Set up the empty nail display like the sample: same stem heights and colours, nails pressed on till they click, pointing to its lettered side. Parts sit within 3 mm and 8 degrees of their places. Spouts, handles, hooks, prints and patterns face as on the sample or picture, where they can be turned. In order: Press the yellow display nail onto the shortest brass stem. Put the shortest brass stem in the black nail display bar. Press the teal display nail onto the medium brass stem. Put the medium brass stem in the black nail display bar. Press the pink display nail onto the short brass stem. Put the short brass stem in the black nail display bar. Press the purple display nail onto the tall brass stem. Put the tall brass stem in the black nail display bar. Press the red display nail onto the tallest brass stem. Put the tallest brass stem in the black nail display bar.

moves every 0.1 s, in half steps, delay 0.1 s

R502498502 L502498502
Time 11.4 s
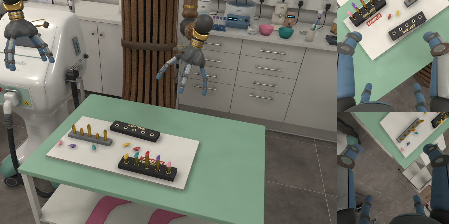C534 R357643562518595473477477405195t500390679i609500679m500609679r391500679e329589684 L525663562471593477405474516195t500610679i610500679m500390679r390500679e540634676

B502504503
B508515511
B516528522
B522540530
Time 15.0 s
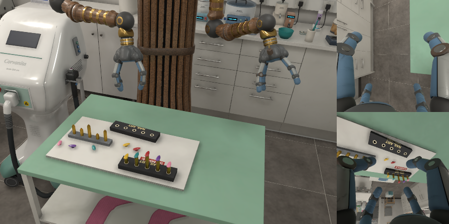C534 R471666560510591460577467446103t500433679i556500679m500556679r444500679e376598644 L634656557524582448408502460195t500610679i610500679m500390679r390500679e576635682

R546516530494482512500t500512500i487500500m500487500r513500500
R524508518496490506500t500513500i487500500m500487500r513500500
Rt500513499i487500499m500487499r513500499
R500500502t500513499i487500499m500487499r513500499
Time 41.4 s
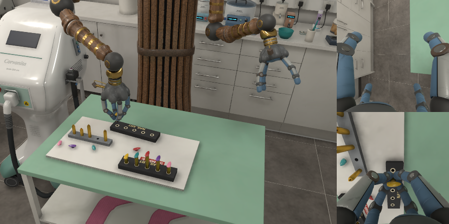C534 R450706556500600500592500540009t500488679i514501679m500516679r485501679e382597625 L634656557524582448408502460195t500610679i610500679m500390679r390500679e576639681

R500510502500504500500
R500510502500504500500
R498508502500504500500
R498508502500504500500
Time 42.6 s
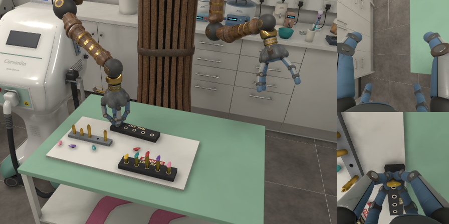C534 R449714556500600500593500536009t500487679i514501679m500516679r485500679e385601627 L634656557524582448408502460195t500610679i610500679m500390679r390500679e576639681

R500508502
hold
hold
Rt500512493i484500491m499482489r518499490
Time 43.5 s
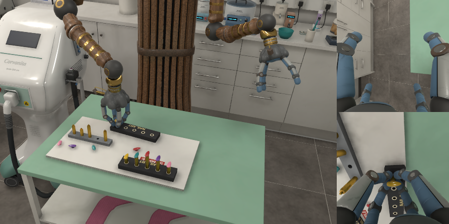C534 R449715556500600500593500536013t500485680i516501679m500518679r483500680e386601627 L634656557524582448408502460195t500610679i610500679m500390679r390500679e576639681

Rt500493499i506500499m500505499r495500499
Rt500489500i511500500m500510500r490500500
Rt500491500i508499501m500508501r493500501
Rm500503501
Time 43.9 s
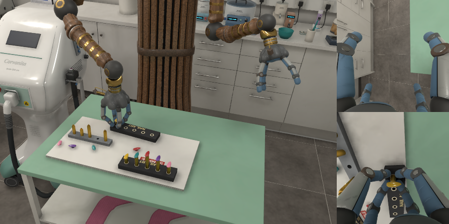C534 R449715556500600500593500536031t500475679i524501679m500526679r475500679e386602626 L634656557524582448408502460195t500610679i610500679m500390679r390500679e576639681

Rr499500500
R500496502m500499500
R500490502t500501500
R500470500500502500500
R498448498500506500500
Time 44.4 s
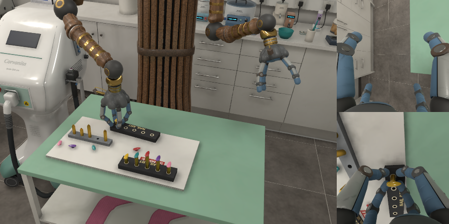C534 R449714556500600500593500536031t500474679i525500679m500526679r474500679e385601627 L634656557524582448408502460195t500610679i610500679m500390679r390500679e576639681

R496440492500516500500
R492446488500526500500
R490458484500532500500
R490470482500536500500
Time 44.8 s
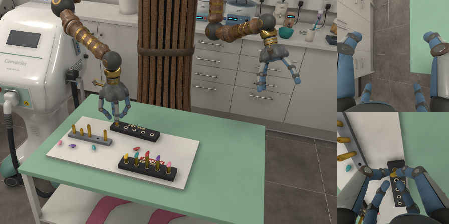C534 R448702554500600500598500521031t500475679i525500679m500526679r474500679e382599628 L634656557524582448408502460195t500610679i610500679m500390679r390500679e576639681

R492478480500536500500
R490482480500536500500e508506494
R490486480500536500500
R490488482500536500500
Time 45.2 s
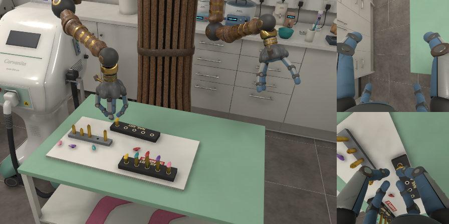C534 R445698549500600500600500494031t500475679i525500679m500526679r474500679e383601628 L634656557524582448408502460195t500610679i610500679m500390679r390500679e576639681

R490488482500536500500
R490492482500536502500
R488494482500536502500
R490494480498536500500
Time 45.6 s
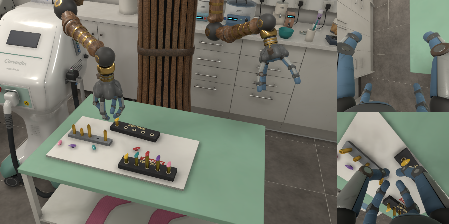C534 R443696544500600501594500466031t500475679i525500679m500526679r474500679e386603628 L634656557524582448408502460195t500610679i610500679m500390679r390500679e576639681

R490496482498536500500
R488496482500536500500
R490496482500536500500
R490498482500536502500e514504488
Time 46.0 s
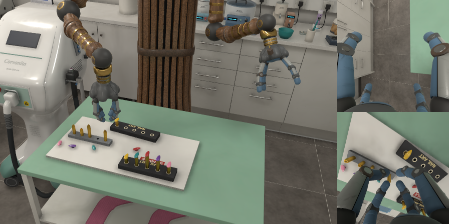C534 R440695540501600501581500442031t500475679i525500679m500526679r474500679e389606628 L634656557524582448408502460195t500610679i610500679m500390679r390500679e576639681

R490498482498536502500
R488498480498536500500
R490500482500536500500
R490500482500536500500
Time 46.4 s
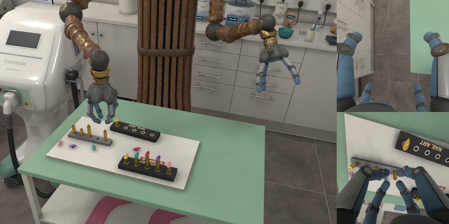C534 R438695535500600500562500421031t500475679i525500679m500526679r474500679e392608627 L634656557524582448408502460195t500610679i610500679m500390679r390500679e576639681

R490500482498536500500
R488500480498536502500
R490502482500536502500
R492502482500536500500e514498482
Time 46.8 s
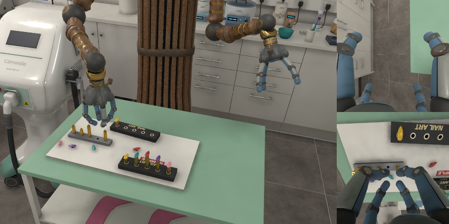C534 R435696530500600500538500407031t500475679i525500679m500526679r474500679e396609625 L634656557524582448408502460195t500610679i610500679m500390679r390500679e576639681

R490502482498536500500
R488502482498534500500
R490502482500534500500
R488502480500536502500
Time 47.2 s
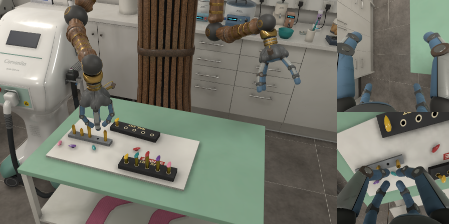C534 R433697526501600501511500401031t500475679i525500679m500526679r474500679e399610623 L634656557524582448408502460195t500610679i610500679m500390679r390500679e576639681

R490504482498536502500
R490504482498536500500
R490504482500536500500
R490504482500534502500
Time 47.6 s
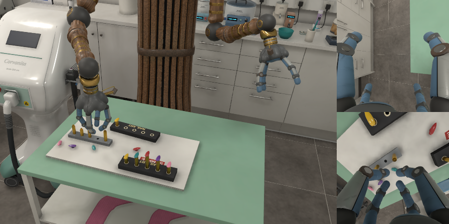C534 R430698521501600501483501401031t500475679i525500679m500526679r474500679e403610620 L634656557524582448408502460195t500610679i610500679m500390679r390500679e576639681

R492504486498528502500e510492482
R494502490498520500500
R498498496498512500500
hold
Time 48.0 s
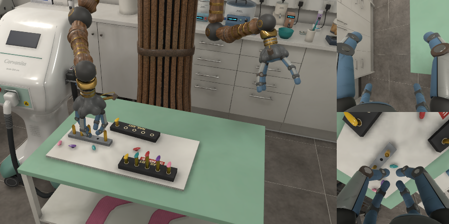C534 R429699518500600501465501406031t500475679i525500679m500526679r474500679e404609618 L634656557524582448408502460195t500610679i610500679m500390679r390500679e576639681

hold
hold
hold
Rt500505500i495500500m500494500r505500500
hold
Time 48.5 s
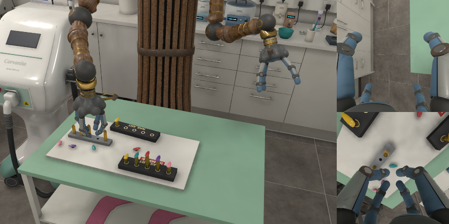C534 R429699518500600500464500407031t500475679i525500679m500525679r474500679e404609618 L634656557524582448408502460195t500610679i610500679m500390679r390500679e576639681

Rt500506500i494500500m500494500r506500500
Rt500501499i498500499m500497499r502500499
Rt500508496i488500494m500487494r512500494
Rt500502500i498500500m500498500r503500500
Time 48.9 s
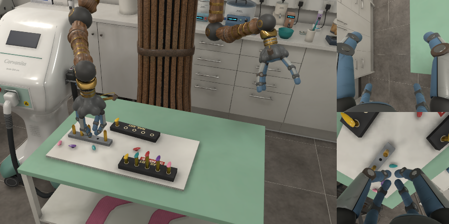C534 R429699518500600500464500407018t500481678i519500679m500519679r480500678e404609618 L634656557524582448408502460195t500610679i610500679m500390679r390500679e576639681

Rt500506497i491500496m500491495r509500496
Rt500512493i483500489m500482488r517500489
Rt500498502i503500502m500504502r497500502
Rr494500504
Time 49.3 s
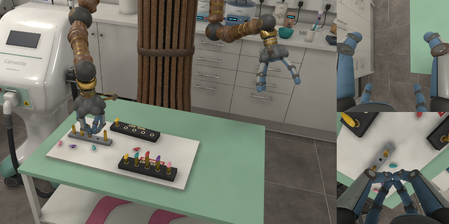C534 R429699518500600500464500407002t500488675i511499675m500510675r489500674e404609618 L634656557524582448408502460195t500610679i610500679m500390679r390500679e576639681

Rt500495503
hold
hold
hold
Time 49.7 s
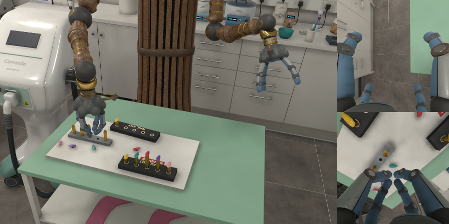C534 R429699518500600500464500407015t500483679i517500679m500517679r483500679e404609618 L634656557524582448408502460195t500610679i610500679m500390679r390500679e576639681

hold
R500534502500498500500
R500570502500496500500
R500584504500496500500
R500576502500496500500
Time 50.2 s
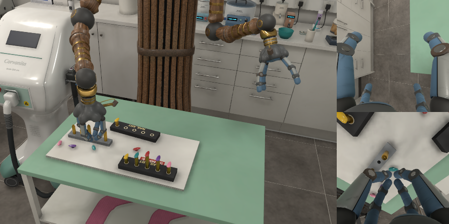C534 R429712518500600501466501406015t500483679i517500679m500517679r483500679e409610616 L634656557524582448408502460195t500610679i610500679m500390679r390500679e576639681

R500550502
R500522502
R500506502
R500502502
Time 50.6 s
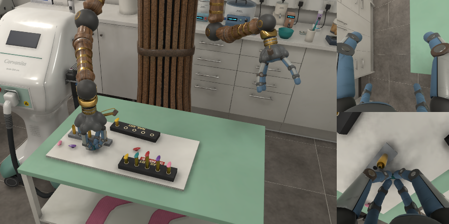C534 R428719518500600501467501406015t500483679i517500679m500517679r483500679e412610614 L634656557524582448408502460195t500610679i610500679m500390679r390500679e576639681

hold
hold
hold
R494498500
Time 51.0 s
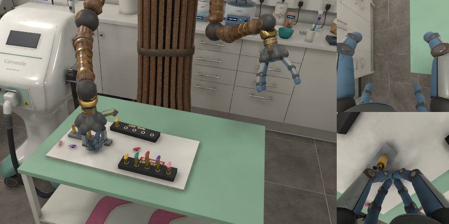C534 R428720518500600501467501406015t500483679i517500679m500517679r483500679e412610613 L635656557524582448408502460195t500610679i610500679m500390679r390500679e576639681

R486498496
R480498494
R482498494
R490498498
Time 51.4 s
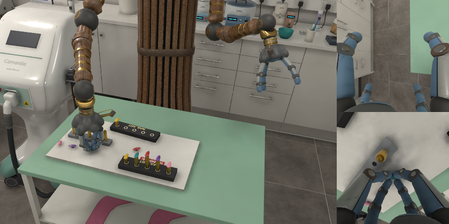C534 R425720516500600501467501406015t500482679i517500679m500517679r483500679e412609612 L635656557524582448408502460195t500610679i610500679m500390679r390500679e576639681

hold
hold
hold
Rt500501500
hold
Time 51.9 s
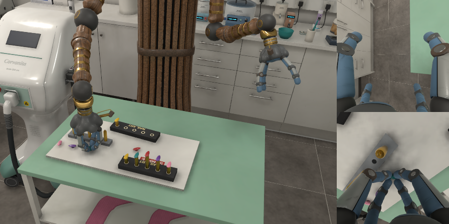C534 R424720516500600501467501406015t500483679i517500679m500517679r483500679e412609612 L634656557524582448408502460195t500610679i610500679m500390679r390500679e576639681

hold
R500478504t500494500i506500500m500506500r493500500e486494500
R502454504t500490500i508500500m500508500r489500500
R500430502t500492500r492500500
R502420502t500497500
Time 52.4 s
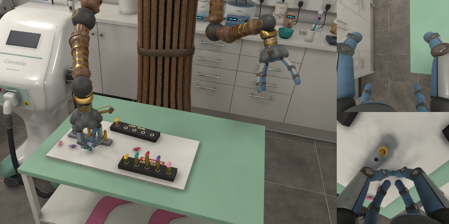C534 R425711516500600500467500406029t500475679i523500679m500524679r475500678e407609615 L634656557524582448408502460195t500610679i610500679m500390679r390500679e576639681

R502428504500500500500
R502446504
R502472502
R500490502r501500500
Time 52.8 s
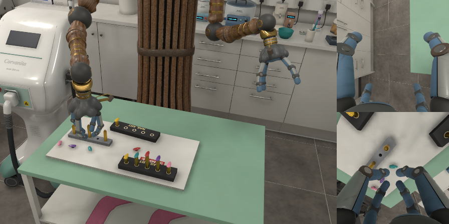C534 R425700516500600500467500406031t500475679i525500679m500525679r474500679e404608617 L634656557524582448408502460195t500610679i610500679m500390679r390500679e576639681

hold
hold
R500532502e512494484
R500568500e524496478
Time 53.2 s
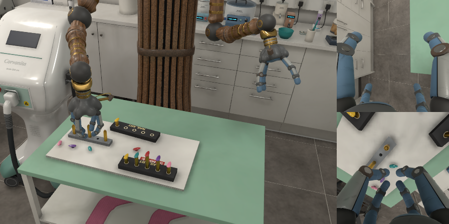C534 R425702516500600500467500406031t500475679i525500679m500525679r475500678e404608616 L634656557524582448408502460195t500610679i610500679m500390679r390500679e576639681

R500582500
R502576502
R502556504
R500532504
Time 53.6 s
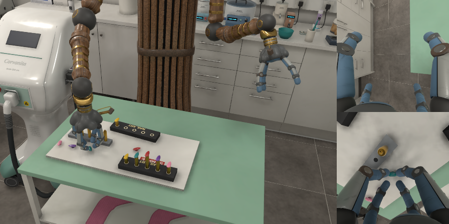C534 R425719516500600501467501406031t500475679i525500679m500525679r475500678e411609612 L634656557524582448408502460195t500610679i610500679m500390679r390500679e576639681

R500516502
R502508502
hold
hold
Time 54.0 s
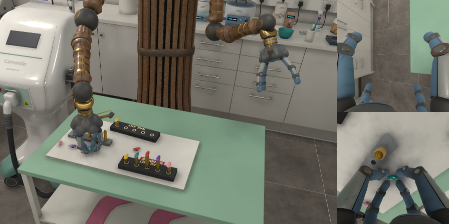C534 R424721516500600500467500406031t500475679i525500679m500525679r475500678e413609611 L634656557524582448408502460195t500610679i610500679m500390679r390500679e576639681

Rt500503500i497500500m500497500r502500500
Rt500505500i495500500m500495500r504500500
Rr504500500
R500502504t500506500i495500500m500494500r504500501
Rt500506499i495500500m500495500r505500500
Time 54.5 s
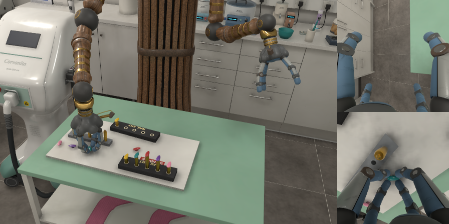C534 R425721516500600501467501406022t500478680i520500679m500520679r479500679e413609611 L635656557524582448408502460195t500610679i610500679m500390679r390500679e576639681

Rt500506499i495500500m500494500r505500500
Rt500503499i498500499m500498499r502500499
Rt500504498i494501497m500495497r506500497
R500502502t500505497
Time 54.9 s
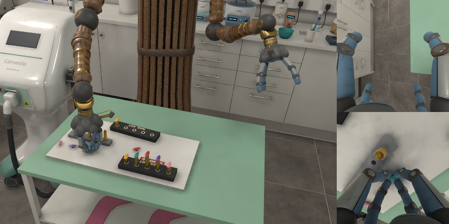C534 R425721516500600500467500406018t500481680i518499679m500518679r481500679e413609611 L635656557524582448408502460195t500610679i610500679m500390679r390500679e576639681

R500496502
R500486502
R498462506500498500500
R494440510500492500500e466496518
R488430518500484500500e456494524
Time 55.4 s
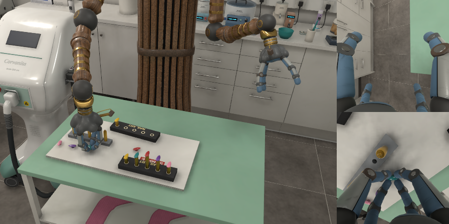C534 R424716516500600500468500405018t500481679i518500679m500518679r481500679e408609615 L634656557524582448408502460195t500610679i610500679m500390679r390500679e576639681

R480430526500476500500e456494530
R472440532500468500500
R470456536502464500500
R470468536502462500500
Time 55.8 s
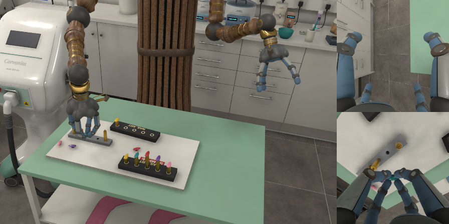C534 R419702522500600499488499401018t500481679i518500679m500518679r481500679e398609624 L634656557524582448408502460195t500610679i610500679m500390679r390500679e576639681

R468476536502462500500
R468484536502464500500
R470488536502464500500e468490524
R470494536502464500500e468488524
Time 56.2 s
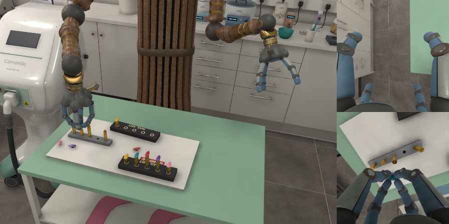C534 R412698529500600500516500401018t500481679i518500679m500518679r481500679e390608631 L634656557524582448408502460195t500610679i610500679m500390679r390500679e576639681

R468498536500464500500e472490524
R470504536500464500500t500503499i495502497e476492524
R470510534502464500500
R476520530502470500500
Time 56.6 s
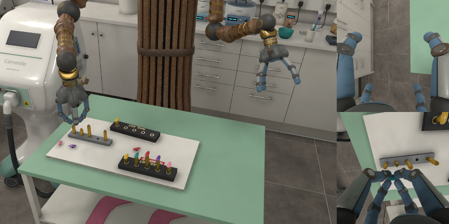C534 R405698537500600500543500410018t500481679i518500679m500518679r481500679e384607638 L634656557524582448408502460195t500610679i610500679m500390679r390500679e576639681

R482524524500478500500
R492516514500488500500
hold
hold
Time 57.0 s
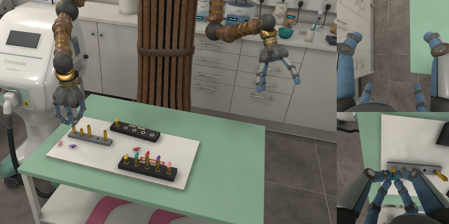C534 R401703540500600500555500417018t500481680i518500679m500518679r481500679e383607640 L634656557524582448408502460195t500610679i610500679m500390679r390500679e576639681

hold
hold
R502500502
R502504502
R504506502
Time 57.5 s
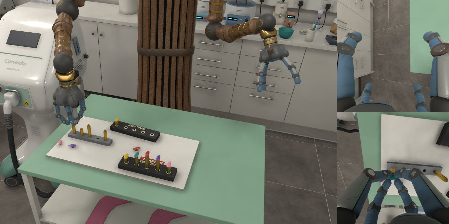C534 R401703540500600500555500417018t500481680i518500679m500518679r481500679e384607640 L634656557524582448408502460195t500610679i610500679m500390679r390500679e576639681

R502508502t500503498i495501498m502495497r506499497
R502508502
R502506502
R502502502
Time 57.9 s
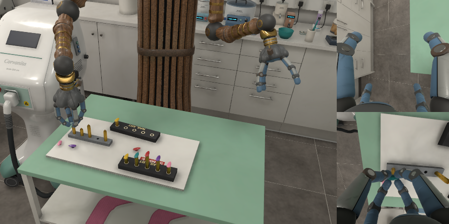C534 R402705540500600500555500417018t500481679i518500679m500519679r481500679e384608640 L634656557524582448408502460195t500610679i610500679m500390679r390500679e576639681

R502500502
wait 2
R502508502t500505497i491501495m501492496r508499495
R502516502t500512494i481501489m501481490r518499490
R502522502t500520488i471501480m501471481r529499481
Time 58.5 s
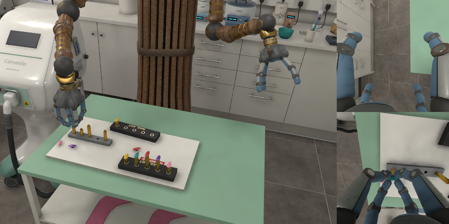C534 R402706540500600500555500417017t500481679i518499679m500518678r481500678e385608639 L634656557524582448408502460195t500610679i610500679m500390679r390500679e576639681

R500528504t500524485i467501477m500467477r533499478
R500526504
hold
R498512504i471504480
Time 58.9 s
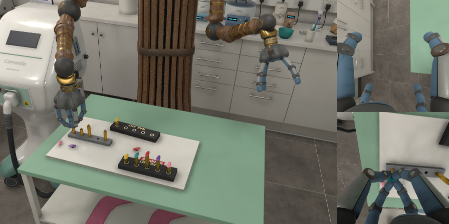C534 R402707540500600500555500416013t500482678i514496676m497515676r485506676e385608639 L635656558524582448408502460195t500610679i610500679m500390679r390500679e576639681

R498504506
R498504506
hold
hold
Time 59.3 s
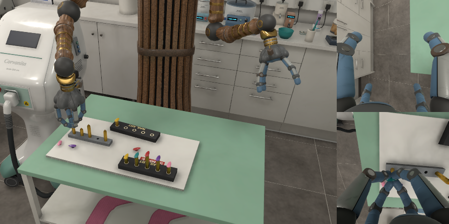C534 R402706540500600500555500416012t500483678i513495675m498515676r485506676e385608639 L634656557524582448408502460195t500610679i610500679m500390679r390500679e576639681

R500504504500500500500
hold
R500498502i473507481
hold
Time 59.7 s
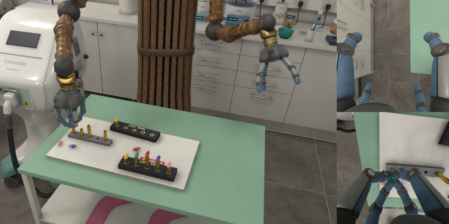C534 R402706540500600500555500416012t500483678i512494675m499514676r486506676e385608640 L635656557524582448408502460195t500610679i610500679m500390679r390500679e576639681

hold
hold
R502498502i474508482m499470479r528492480
hold
hold
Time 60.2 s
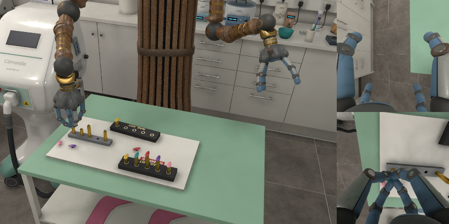C534 R402706540500600500555500416011t500484678i512494675m499514676r486506676e385608639 L634656557524582448408502460195t500610679i610500679m500390679r390500679e576639681

hold
Rt500520487i475506482m500472480r527494481
Rt500510495i488505493m501486492r513495493
Rt500499500i501501500m501501500r499499500
Rt500498500i502501500m501502500r498499500
Rt500498499i502501499m501502499r497499499
Rt500498499i502501499m501502499
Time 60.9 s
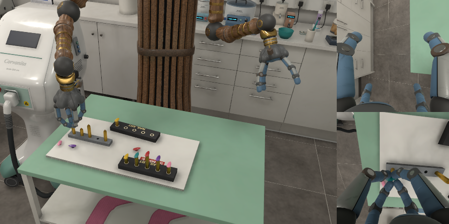C534 R402706540500600500555500416016t500481678i514494675m499517677r483507676e385608639 L634656557524582448408502460195t500610679i610500679m500390679r390500679e576639681

Ri501501500
hold
R502502504
R502506504
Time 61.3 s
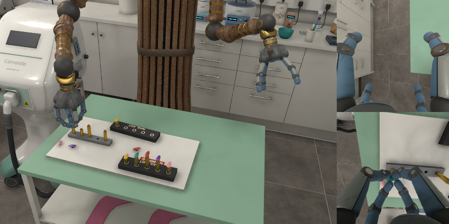C534 R402706540500600500555500416019t500480677i515494675m500518676r482506675e385608640 L634656557524582448408502460195t500610679i610500679m500390679r390500679e576639681

R502512504t500501500m499499500r501500500
R502516502r500500501
R502518502
R502514502i501501501m500500501r500499501
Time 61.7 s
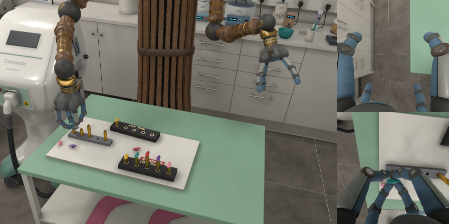C534 R402710540500600500555500417018t500480677i515494675m499518676r482507676e386609639 L634656557524582448408502460195t500610679i610500679m500390679r390500679e576639681

R502508502t500498501i504503502m501502502r498496502
Ri505504502m501503502r497495502
Rt500498501i505504502m501503501
Rr498497501
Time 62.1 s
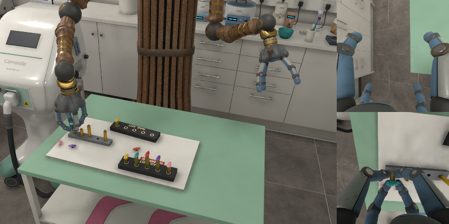C534 R402711540500600500555500416022t500479678i520498677m500520678r480502678e387610639 L634656557524582448408502460195t500610679i610500679m500390679r390500679e576639681

Rr498498501
Ri501501501r499499501
Rt500504501i497501501m500496501r504500501
Rt500504500r505500500
Rt500505500i495500500m500495500r506500499
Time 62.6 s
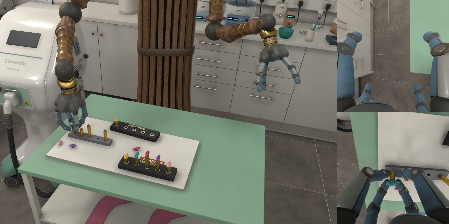C534 R402711540500600500555500416018t500481679i519500679m500519679r481500680e387610639 L634656557524582448408502460195t500610679i610500679m500390679r390500679e576639681

Rt500506500i494500500m500494500r507500500
Ri494500500m500494500r506500500
Rt500501500i497500500m500499500r501500500
Rt500506496i491500494m500490494r510500494
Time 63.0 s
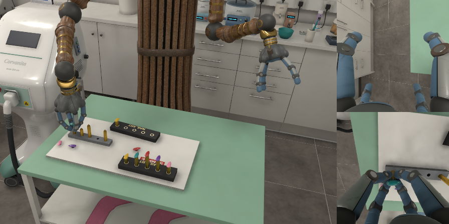C534 R402711540500600500555500416012t500484680i516500680m500516681r485500681e387609639 L634656557524582448408502460195t500610679i610500679m500390679r390500679e576639681

Rt500512492i483500488m500482488r518500488
Rt500514492i481500488m500480488r520500487
Rt500510494i485500491m500485491r516500490
R500494502
